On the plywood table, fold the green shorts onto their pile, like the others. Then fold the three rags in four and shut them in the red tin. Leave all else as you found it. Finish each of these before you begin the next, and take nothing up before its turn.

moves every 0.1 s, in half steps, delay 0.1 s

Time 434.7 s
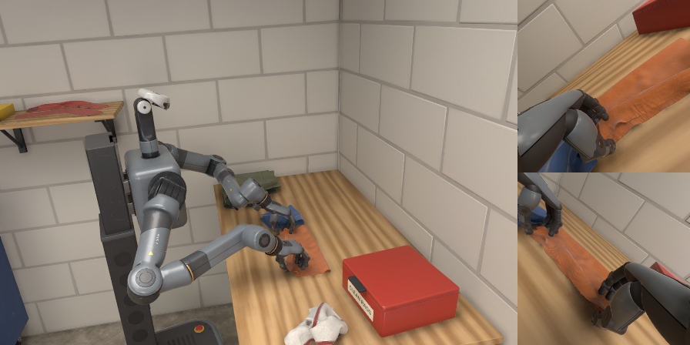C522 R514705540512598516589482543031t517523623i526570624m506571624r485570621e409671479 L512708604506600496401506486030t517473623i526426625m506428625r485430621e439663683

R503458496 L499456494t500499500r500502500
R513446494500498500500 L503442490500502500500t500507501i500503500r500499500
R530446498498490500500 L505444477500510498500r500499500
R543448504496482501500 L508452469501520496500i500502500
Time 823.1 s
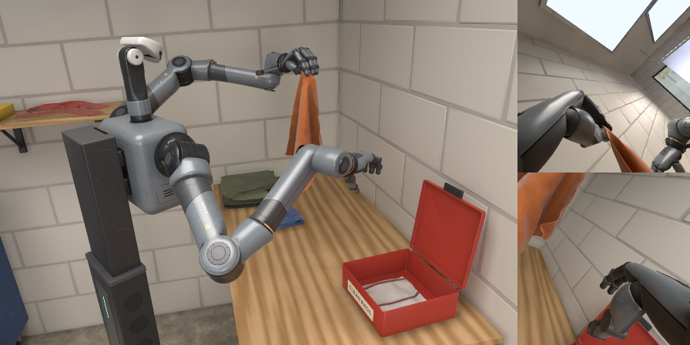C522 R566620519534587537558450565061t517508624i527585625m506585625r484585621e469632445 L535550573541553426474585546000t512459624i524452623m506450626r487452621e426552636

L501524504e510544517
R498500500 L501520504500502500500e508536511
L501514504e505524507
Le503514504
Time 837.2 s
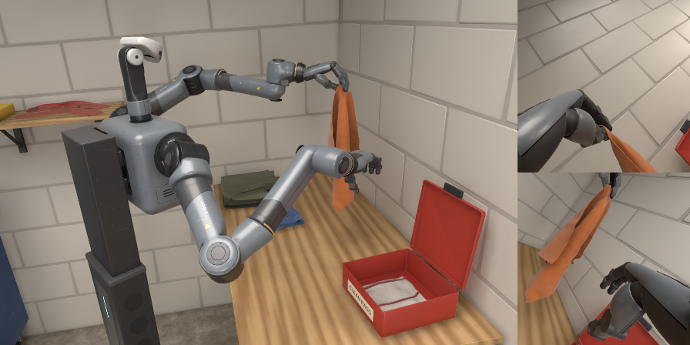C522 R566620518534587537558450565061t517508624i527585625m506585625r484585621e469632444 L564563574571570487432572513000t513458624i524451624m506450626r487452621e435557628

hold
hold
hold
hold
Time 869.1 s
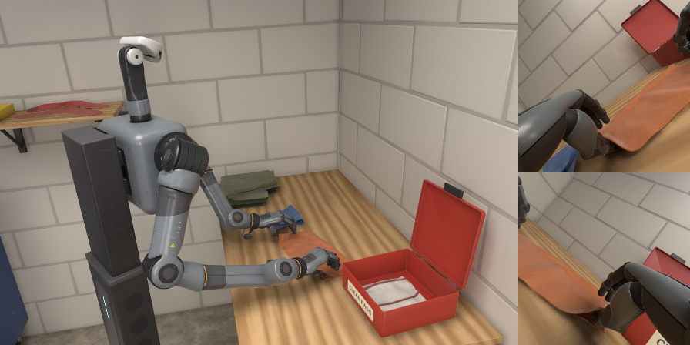C522 R542705532551579534567439543025t517526624i525567624m506567624r486567621e425655474 L516705594560579513423561483025t517474623i525433624m506433624r486433621e419629634

L498500500
R493500495502500498500 L492500497500500498500
R485498492 L483498494e498498502
R481498491502500498500 L479498495501500496500
R481498491501500496500 L479498495
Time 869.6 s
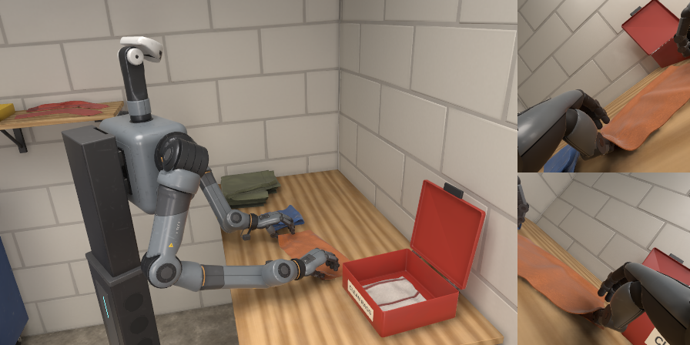C522 R540705531552578534566438542024t517527624i525567624m506567624r486567621e422654475 L514705593561578513424562483025t517474623i525433624m506433624r486433621e419629635

R482500488 L479500495502500498500
R480498489502500498500 L479498495500500498500
R476494487500500500500 L475494493
R472490486498500502500 L469488492500500502500
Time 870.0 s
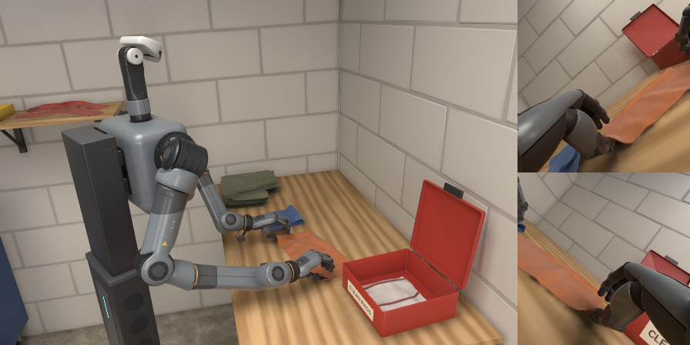C522 R536704529554577535565436542024t517527624i525567624m506567624r486567621e417653475 L509705592562577514425564483025t517474623i525433624m506433624r486433621e416629636

R470486484499500504500 L465486493499500504500e490490517
R472484484497500506500 L467484492499500506500
R482474486493500509500 L477474495498500512500
R491460493492500513500 L490462499496500517500
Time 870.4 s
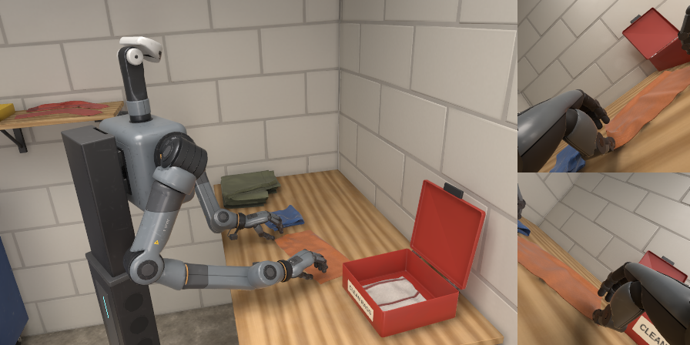C522 R530701525551580533567440543024t517527624i525567624m506567624r486567621e413648468 L502701590559579513422561483025t517474623i525433624m506433624r486433621e414626641

R496454497490500517500 L494454499496500519500
R496452497488500518500 L494452499496500519500e501454526
R496454497488500516500 L492454501495500521500
R496458497490500515500 L494458501496500519500
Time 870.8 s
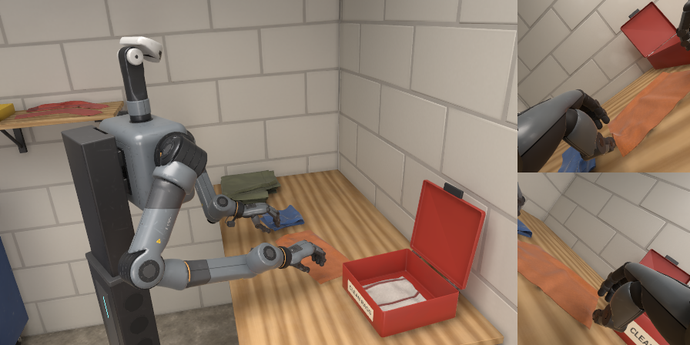C522 R528692524541587526574452547024t517527624i525567624m506567624r486567621e422639450 L500692590548587511415549481025t517474623i525433624m506433624r486433621e413617646

R496472501 L496472501497500510500
R498490500499498504500
hold
L500500498500500500500
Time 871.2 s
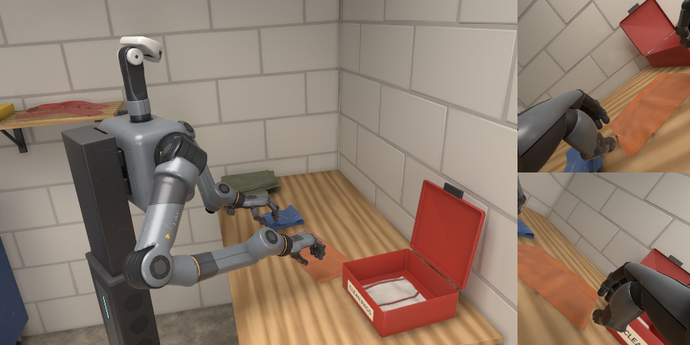C522 R527687523535591524576458549024t517527624i525567624m506567624r486567621e427634444 L499687590542590509412543480025t517474623i525433624m506433624r486433621e413614648

L500500498
R500500502t500497500i500503500m500503500r500503500
R506498511496490501500t500491500i501509500m500509500r499508500e543484476
R511498523492478503500t500486500i501514500m500514500r499512500e587466458
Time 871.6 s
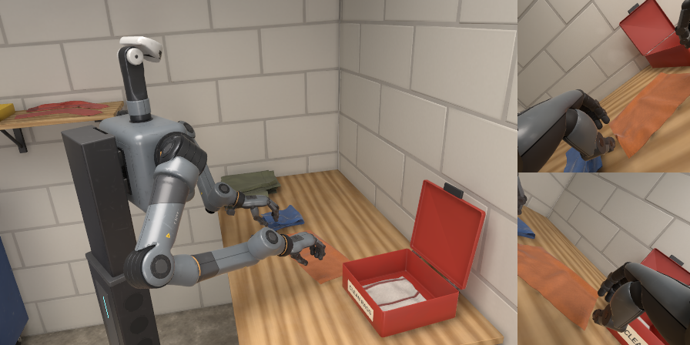C522 R527687524534591524576458550027t517525624i525568624m506569624r485569621e431633442 L499687590542590509412543480025t517474623i525433624m506433624r486433621e413614648

R514500530493472507500t500483500i502517500m500517500r498517500e606456460
R514500530493470507500t500482500i502517500m500517500r499516500
R514498528491472505500t500482500i502517500m500517500r498518500
R510498529491472505500m500512500
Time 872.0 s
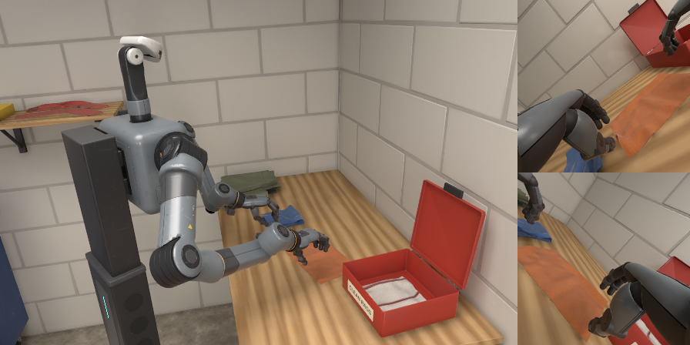C522 R530687530526594524565465567067t517505624i527589625m506589625r484588621e453623435 L499687590541591509412543480025t517474623i525433624m506433624r486433621e413614648

R510498531493472507500
R512498531493472507500
R514498530493472505500r500501500
R512500531493472505500
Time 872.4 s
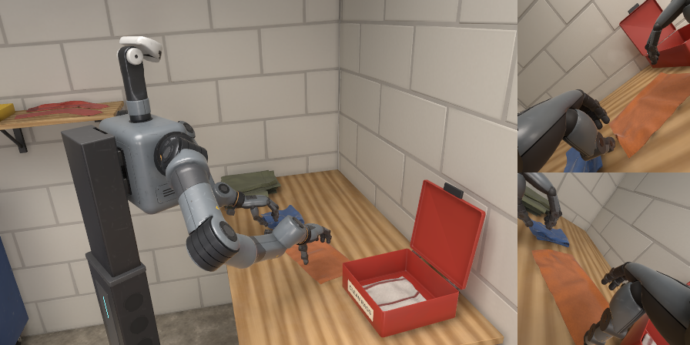C522 R532687536517596523551472581085t517496624i528597625m506598625r483597621e474611436 L499687590542590509412543480025t517474623i525433624m506433624r486433621e413614648

R510500531491472507500
R510498531491472507500
R512496527493474505500
R511498525495478505500
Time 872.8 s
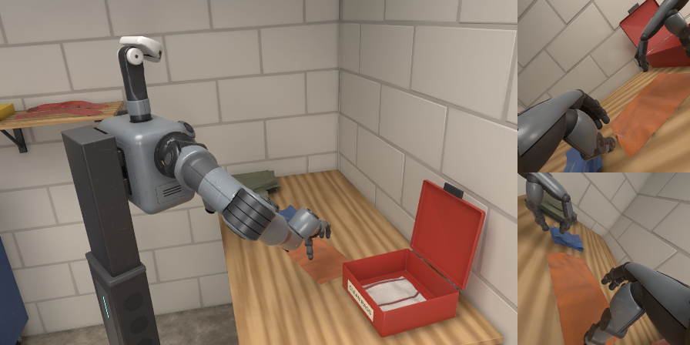C522 R535687543508598519534479592086t517496624i528597625m506598625r483598621e493598444 L499687590542590509412543480025t517474623i525433624m506433624r486433621e413614648

R509502523495478505500
R505506526494478503500
R504510528494476501500 L500500500
R502512530494474499500
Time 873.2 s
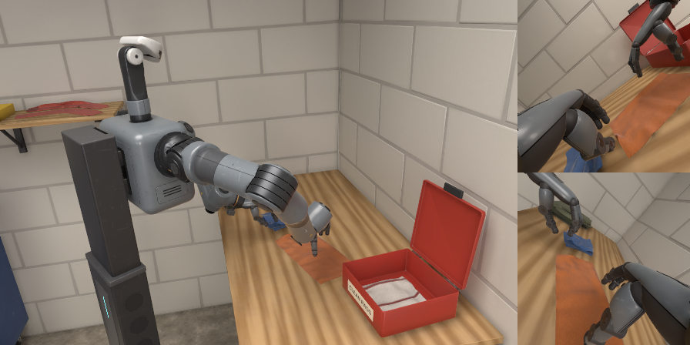C522 R536688548502599516519484597086t517496624i528597625m506598625r483598621e504590455 L499687590542590509412543480025t517474623i525433624m506433624r486433621e413614648

R502512530494474499500e539492549
R502514530494474501500e535502548
R500514530494474501500
R500514530494474501500
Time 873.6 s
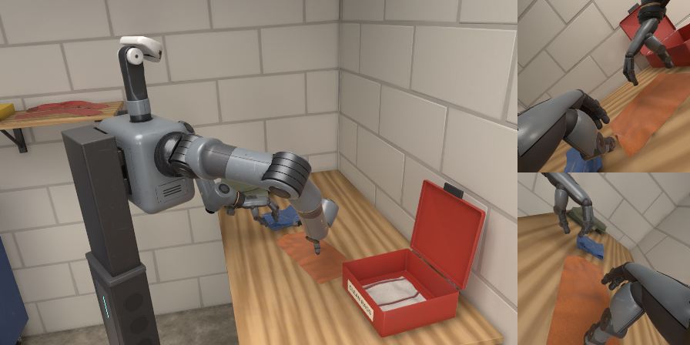C522 R537691554500599512499488599086t517496624i528597625m506598625r483598621e512590465 L499688590541591509412543480025t517474623i525433624m506433624r486433621e413614648

R502512530494472501500
R502512530492472501500
R502514530492474499500
R502514530494474499500
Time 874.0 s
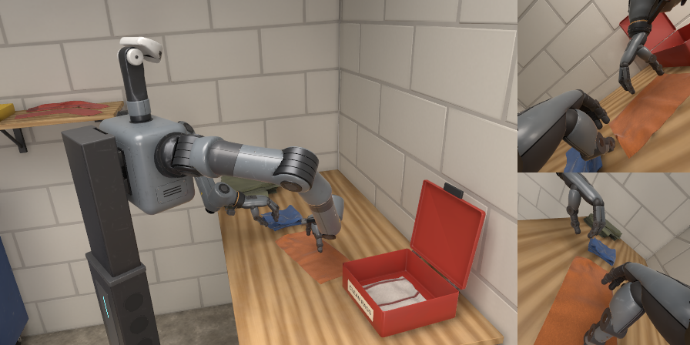C522 R538694560498600506479493598086t517496624i528597625m506598625r483598621e517591476 L499687590542590509412543480025t517474623i525433624m506433624r486433621e413614648

R502512530496474501500
R502512530494474501500
R503518526494480501500
R502528514498490500500
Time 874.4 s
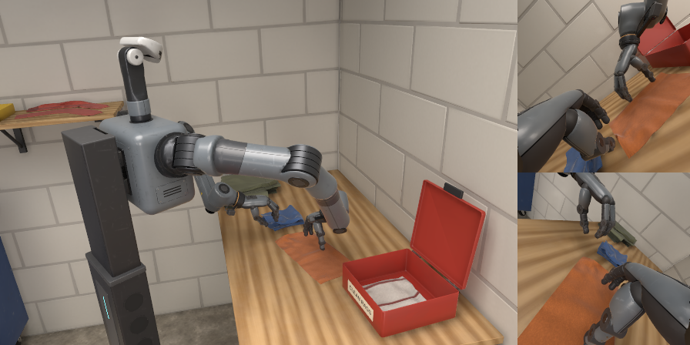C522 R538697566497600502461497592086t517496624i528597625m506598625r483598621e521594487 L499687590542590509412543480025t517474623i525433624m506433624r486433621e413614648

R498536502500496500500
R500538498
R500532498
R498520500
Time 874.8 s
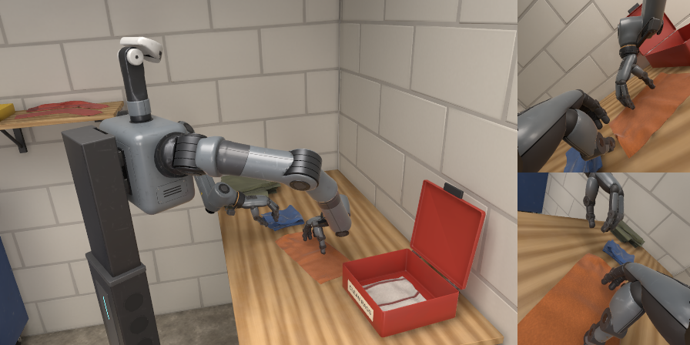C522 R538705567497600501458498591086t517496624i528597625m506598625r483598621e520600490 L499687590542590509412543480025t517474623i525433624m506433624r486433621e413614648

hold
hold
hold
R500508500
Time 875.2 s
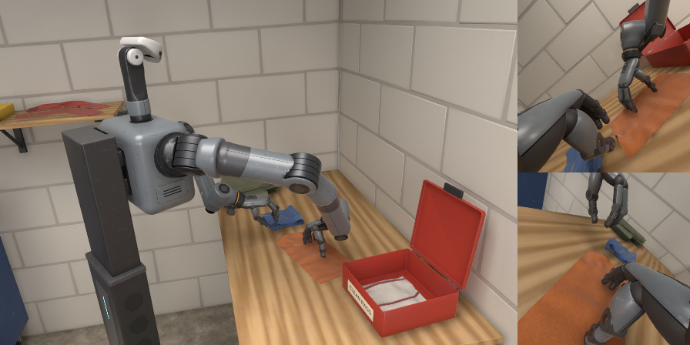C522 R538706567497600501458498591086t517496624i528597625m506598625r483598621e520601490 L499687590542590509412543480025t517474623i525433624m506433624r486433621e413614648

R500518500
R500520502
R500514502
hold
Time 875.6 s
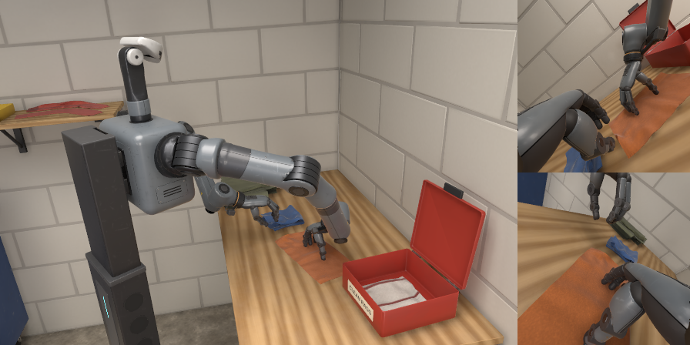C522 R538709568497600501458498591087t517495624i528597625m506598625r483598621e520603492 L499687590542590509412543480025t517474623i525433624m506433624r486433621e413614648

R500508498
hold
R500506498500500500500
hold
hold
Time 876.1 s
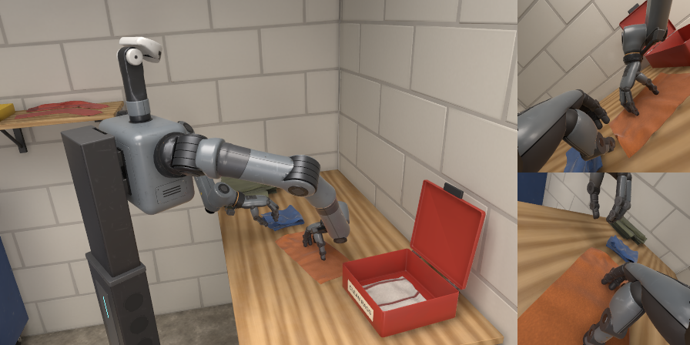C522 R538709568498600501458499591087t517495624i528597625m506598625r483598621e520603492 L499687590542590509412543480025t517474623i525433624m506433624r486433621e413614648

Rt500504500i500497500m500497500r500498500
R499506496t500505500i499495500m500495500r500496500
Rt500506500i500495500r500496500
R500506498t500507500i500495500m500495500r500496500
Rt500507500i500495500m500495500r500496500
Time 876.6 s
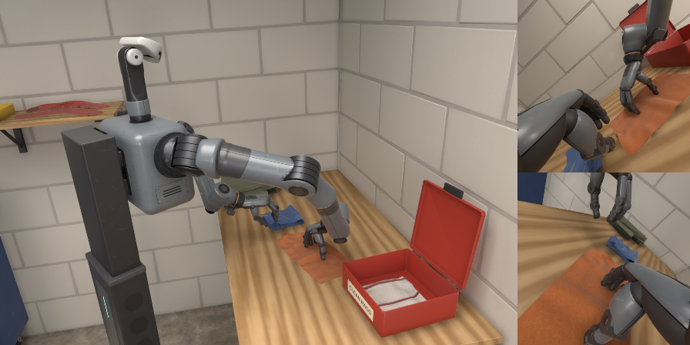C522 R538710567498600501458498591079t517497623i528592625m506595624r483594621e520603491 L499687590542590509412543480025t517474623i525433624m506433624r486433621e413614648

Rt500508500i499495500m500495500r500496500
Rt500508500i499495500m500495500r500495500 L500500502
Rt500508500i499495500m500495500r500495500
Rt500508501i500495500m500495501r500495500
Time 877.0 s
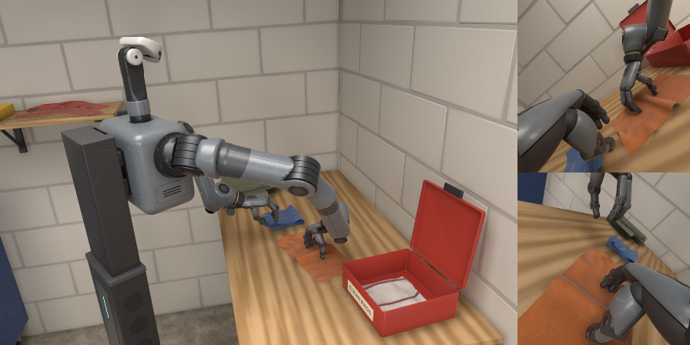C522 R539709567498600500458499591068t517503623i527585625m506589624r484588621e520603492 L499687590542590509412543480025t517474623i525433624m506433624r486433621e413614648

Rt500508501i500495500m500495501r500495500
Ri500495500m500495500r500495500
Ri500495500m500495500r500495500
Ri500495500m500495500r500495500
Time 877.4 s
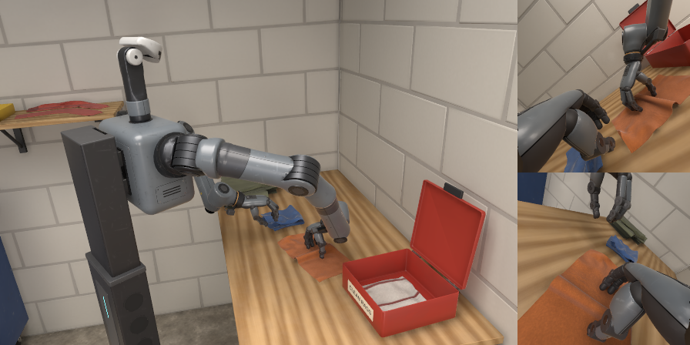C522 R539709567498600500458499591059t517506624i527580625m506584624r484582621e520603492 L499687590542590509412543480025t517474623i525433624m506433624r486433621e413614648

R498508500i500495500m500495500r500495500
Ri500495500m500495500r500495500
Ri500495500m500495500r500495500
Rt500505500i500495500m500495500r500495500
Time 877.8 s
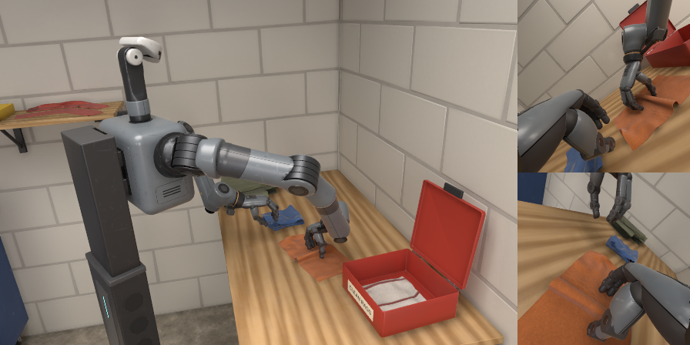C522 R539709567498600500458499591054t517506624i526574625m506579625r485576621e520603492 L499687590542590509412543480025t517474623i525433624m506433624r486433621e413614648

Ri500495500m500495500r500495500
Rt500506500i500495500m500495500r500495500
Ri500495500m500495500r500495500
Rt500507500i500495500m500495500r500495500
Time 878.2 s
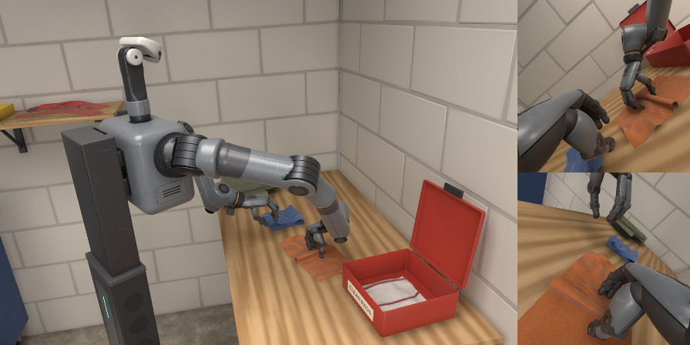C522 R539709567498600500458499591047t516508624i525568625m506574624r485570621e520603492 L499687590542590509412543480025t517474623i525433624m506433624r486433621e413614648

Ri499495500m500495500r500495500
R497508496t500507500i499494500m500495500r500495500
Rt501508500i499494500m500495500r500495500 L502502500
Rt501508500i499494500m500495500r500494500
